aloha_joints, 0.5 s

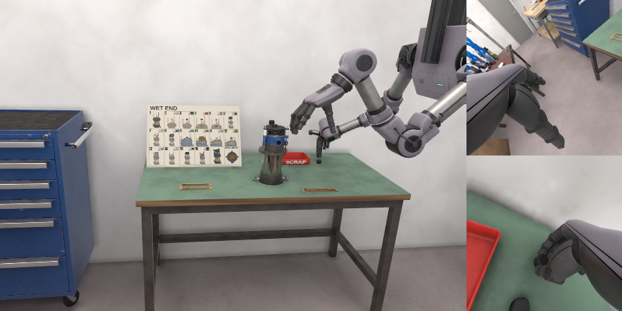R joints -14 41 68 6 -65 107, 242 -702 33, 0 0 -100, -25 -97 0, 18, tips 14 30 124, 22 63 125, 5 62 125, -12 41 57, -27 38 53. L joints 39 3 105 3 -107 1, 590 285 412, 0 0 -100, -100 0 0, 96, tips 15 12 123, 26 -105 124, 5 -106 125, -16 -106 122, -40 -102 103. Torso joints 518. Base. Camera 900 1314 653, -7 -95 -30, -100 6 4
[0.684, 0.050, 1.838, 0.053, -1.876, 0.014, 1.00, 0.015, 0.012, 0.123, 0.026, -0.105, 0.124, 0.005, -0.106, 0.125, -0.016, -0.106, 0.122, -0.040, -0.102, 0.103, -0.242, 0.723, 1.183, 0.107, -1.143, 1.874, 0.18, 0.014, 0.030, 0.124, 0.022, 0.063, 0.125, 0.005, 0.062, 0.125, -0.012, 0.041, 0.057, -0.027, 0.038, 0.053, 0.518, 0.000, 0.000, 0.000]

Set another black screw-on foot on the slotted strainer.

[0.683, 0.050, 1.838, 0.052, -1.876, 0.014, 1.00, 0.015, 0.012, 0.123, 0.026, -0.105, 0.124, 0.005, -0.106, 0.125, -0.016, -0.106, 0.122, -0.040, -0.102, 0.103, -0.313, 0.798, 1.510, 0.130, -1.236, 1.712, 0.03, 0.018, 0.057, 0.113, 0.021, 0.049, 0.121, 0.005, 0.048, 0.119, -0.012, 0.043, 0.056, -0.027, 0.040, 0.050, 0.518, 0.000, 0.000, 0.000]
